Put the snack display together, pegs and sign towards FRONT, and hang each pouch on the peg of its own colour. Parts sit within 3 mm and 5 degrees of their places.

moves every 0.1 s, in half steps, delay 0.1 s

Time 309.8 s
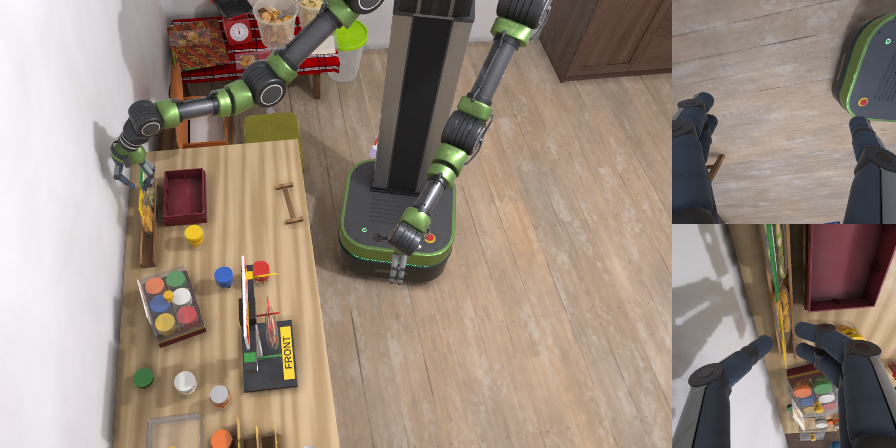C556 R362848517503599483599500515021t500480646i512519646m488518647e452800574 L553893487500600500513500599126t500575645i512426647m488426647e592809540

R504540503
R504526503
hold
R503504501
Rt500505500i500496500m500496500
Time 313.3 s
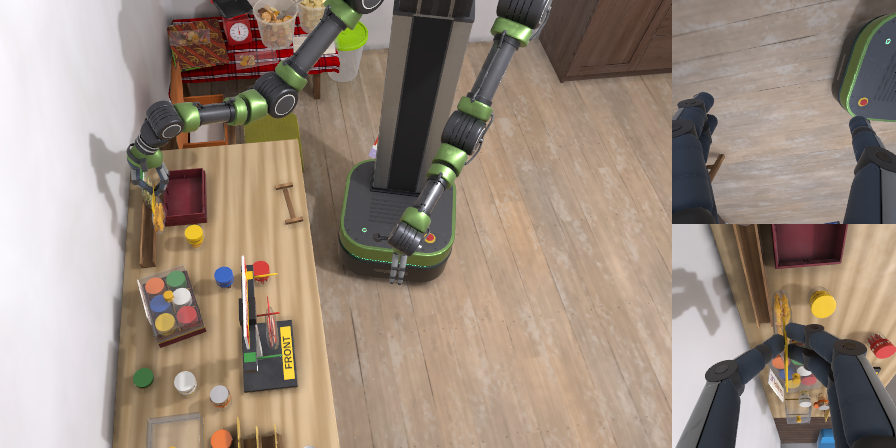C556 R382833501501598482599502516000t500494645i512509646m488508647e461804568 L553893487500600500513500599126t500575645i512426647m488426647e593809540

R631496418503496501500
R632500419503496501500
R636502422503496501500
R637502424503496501500
R637500426
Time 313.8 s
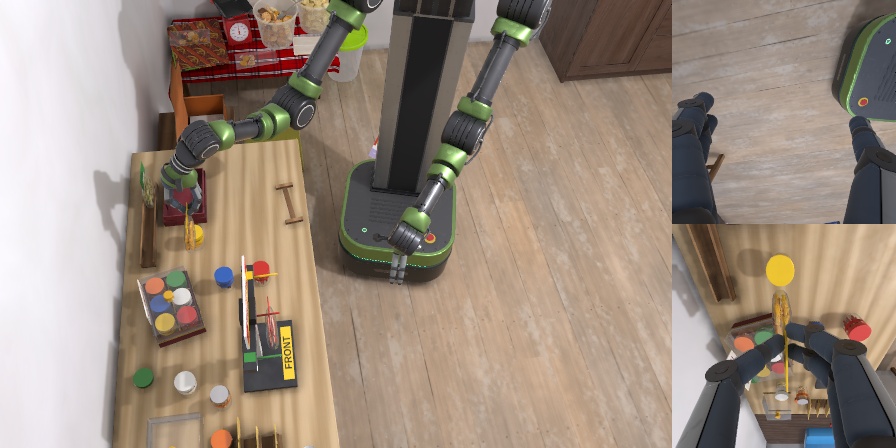C556 R406832485500599484598503519000t500494645i512509646m488508647e473809561 L553893487500600500513500599126t500575645i512426647m488426647e592809540

R638498428503496501500
R639496429
R640496431501496502500
R641498433500496500500
R641502433502496499500
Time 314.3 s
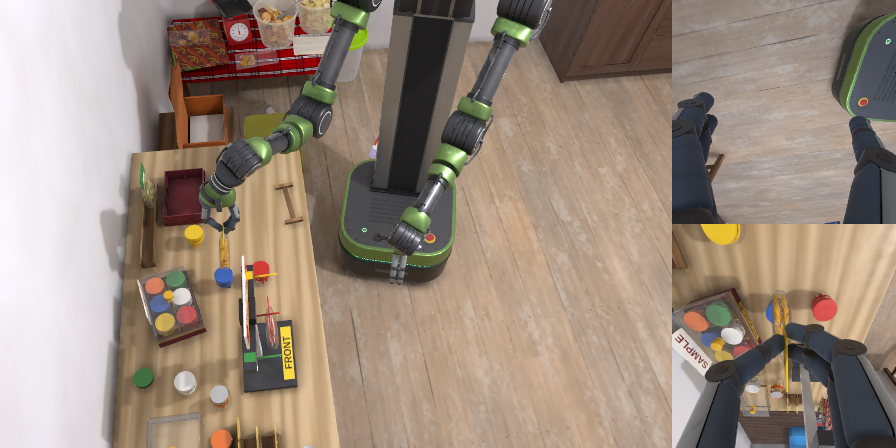C556 R432832471499599485598504521000t500494645i512509646m488508647e486811555 L553893487500600500513500599126t500575645i512426647m488426647e592809540

R642504435502496499500
R641504433503496501500
R640500431
R636490427501498502500
R627478422499500503500
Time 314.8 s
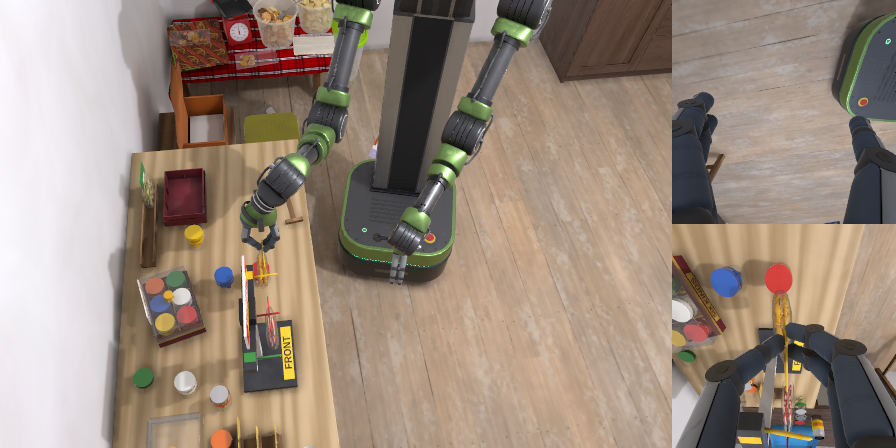C556 R459833458499599486597504523000t500494645i512509646m488508647e498810549 L553893487500600500513500599126t500575645i512426647m488426647e592809540

R603460418495504504500
R574442418494508505500
R541436432493508503500
R516440450493508503500
R505458473
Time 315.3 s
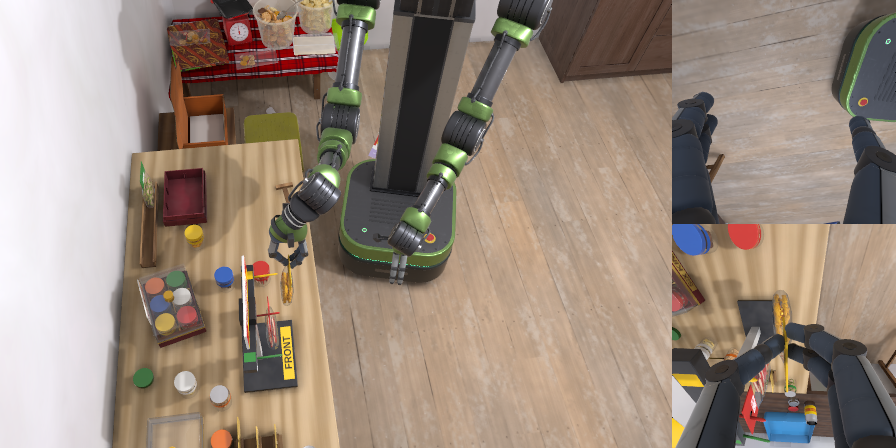C556 R475825443496599484598507520000t500494645i512509646m488508647e506800538 L553893487500600500513500599126t500575645i512426647m488426647e592809540

R501476488
hold
hold
Rt500507497i500493497m500492497
R501498502
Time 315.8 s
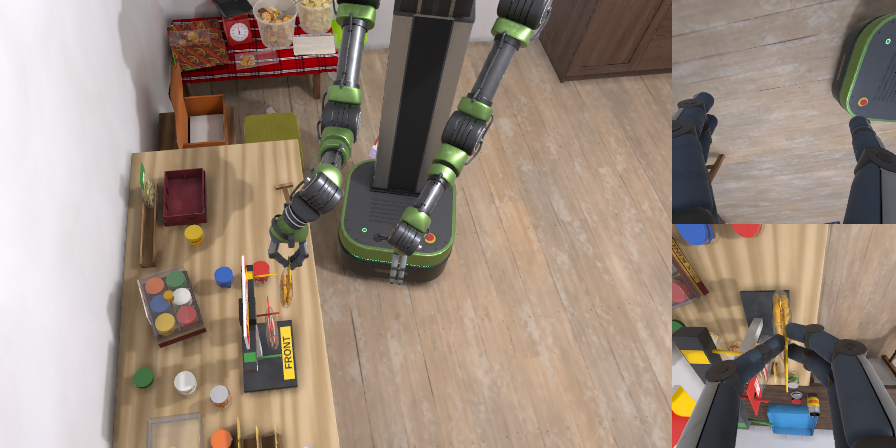C556 R475822440495598482598508518000t500494645i512509646m488508647e507796535 L553893487500600500513500599126t500575645i512426647m488426647e592809540

R499498503
R486500502
R474502501
R462504500
R460504499
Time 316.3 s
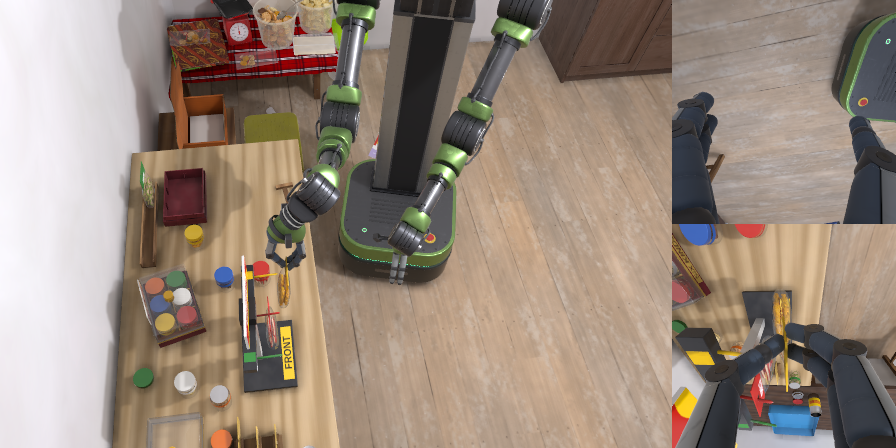C556 R473822440495598482598508518000t500494645i512509646m488507647e506796535 L553893487500600500513500599126t500575645i512426647m488426647e592809540

R462504498499500503500
R464502499501500506500
R468502498499502512500
R472500498499504516500
R475502499497506517500
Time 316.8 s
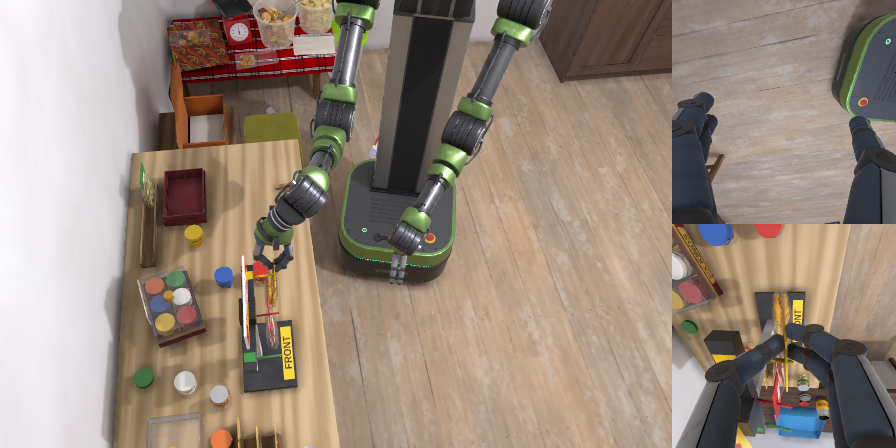C556 R465823439492598482598511518000t500494645i512509646m488507647e503794535 L553893487500600500513500599126t500575645i512426647m488426647e592809540

R479502499497504517500
hold
R492500502499502507500
hold
hold
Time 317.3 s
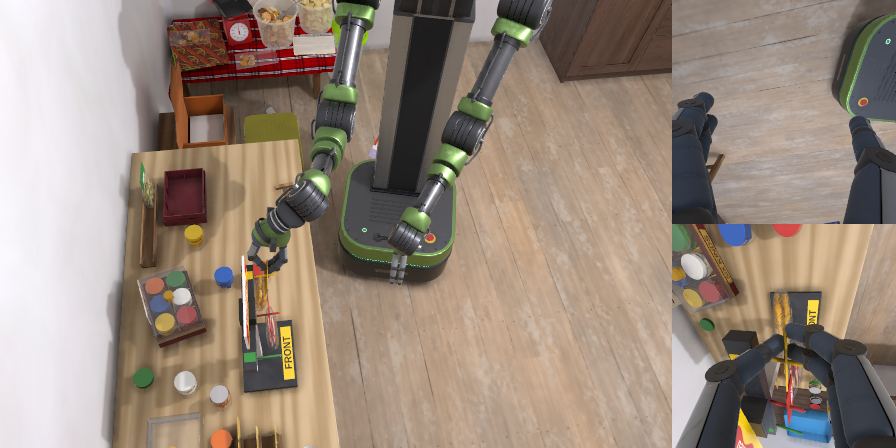C556 R461824439484597482597519515000t500494645i512509646m488507647e503795535 L553893487500600500513500599126t500575645i512426647m488426647e592809540

R502496504
hold
Rt500505497i500495498m500494497
R504498503t500502499i500498499m500498499
Rt500499500i500501500m500501500
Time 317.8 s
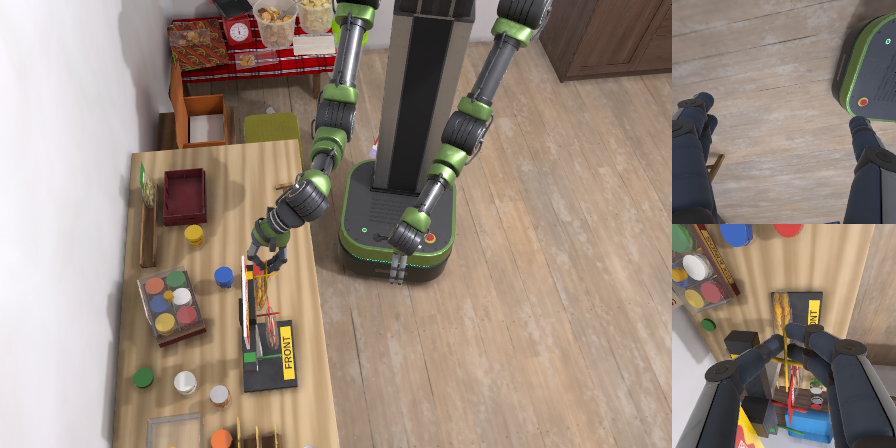C556 R461824439483597482597520515000t500493645i512509646m488507646e503795535 L553893487500600500513500599126t500575645i512426647m488426647e592809540

R504498503t500498500i500502500m500502500
Rt500497500i500504500m500503500
Rt500496500i500505500m500504500
Rt500492500i500507500m500506500
Rt500494500i500503500
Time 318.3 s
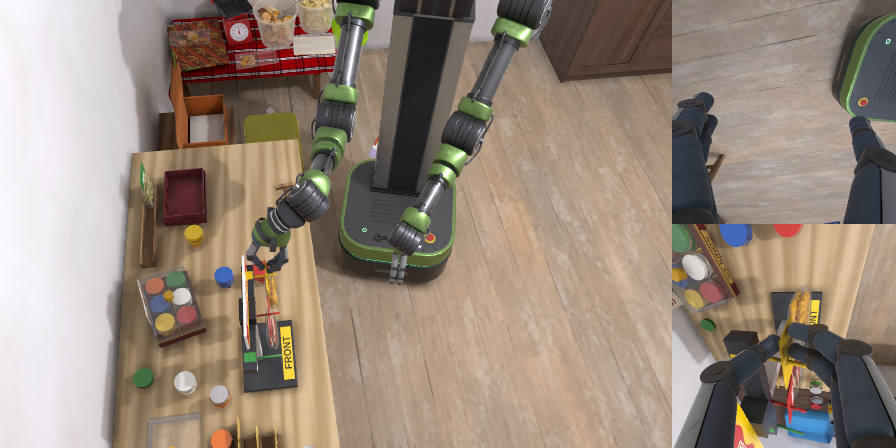C556 R461824439483597482597520515006t500489645i512513646m488511647e503795535 L553893487500600500513500599126t500575645i512426647m488426647e592809540

hold
hold
hold
R504498503
R505498502
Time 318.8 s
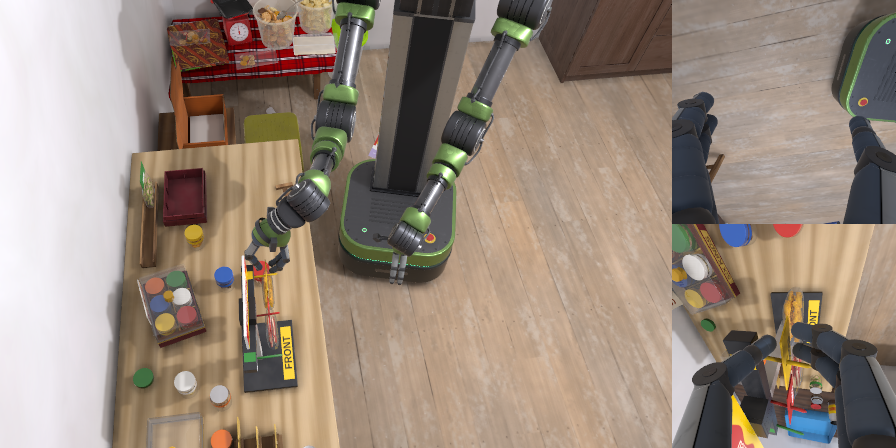C556 R461824439483597482597520515014t500484645i512516646m488515647e503795535 L553893487500600500513500599126t500575645i512426647m488426647e592809540

R506498504
hold
R506496504
hold
hold
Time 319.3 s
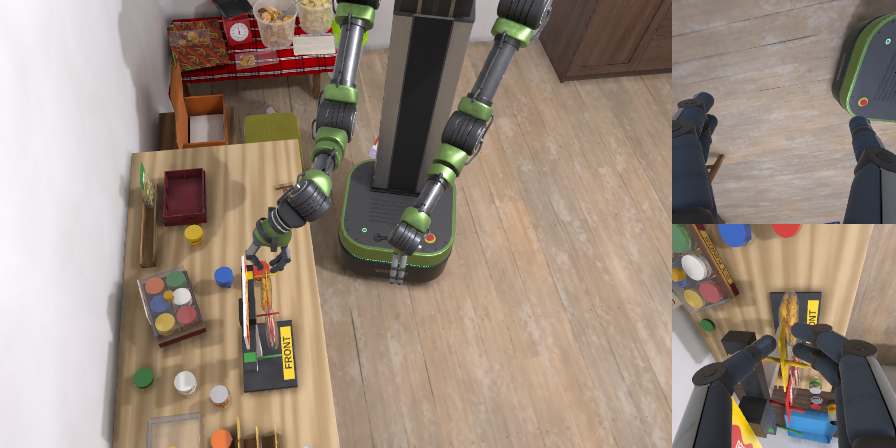C556 R462824439483597482597520515014t500484645i512515646m488515647e504795535 L553893487500600500513500599126t500575645i512426647m488426647e592809540

hold
R501498502
hold
hold
hold
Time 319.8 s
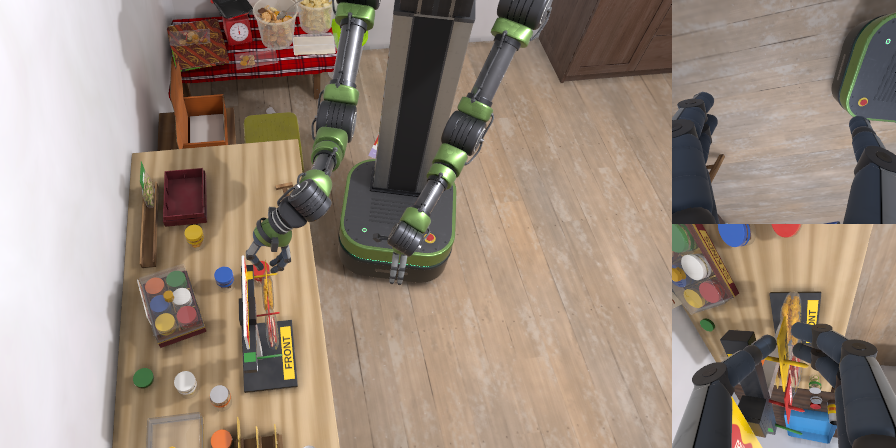C556 R462824439483597482597520515014t500484645i512515646m488515647e504795535 L553893487500600500513500599126t500575645i512426647m488426647e592809540

hold
hold
hold
hold
hold
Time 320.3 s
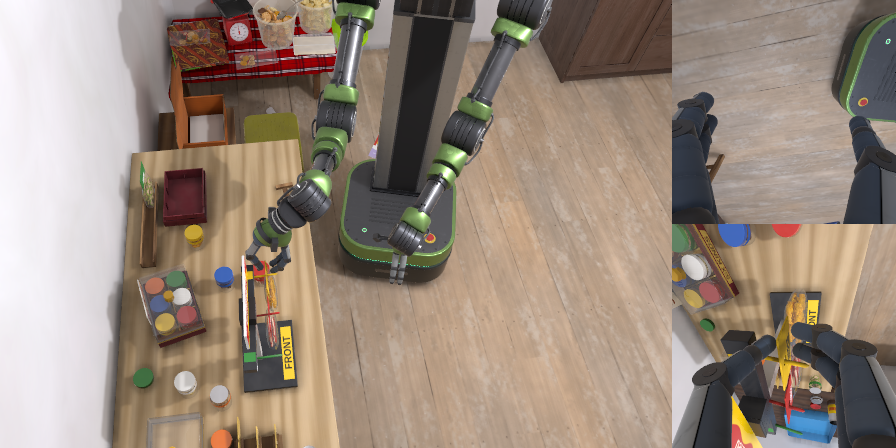C556 R462824439483597482597520515014t500484645i512515646m488515647e504795535 L553893487500600500513500599126t500575645i512426647m488426647e592809540

R502480513
R503464521
R509444533
R519434544t500497500i500503501m500503500
R525430561502500499500
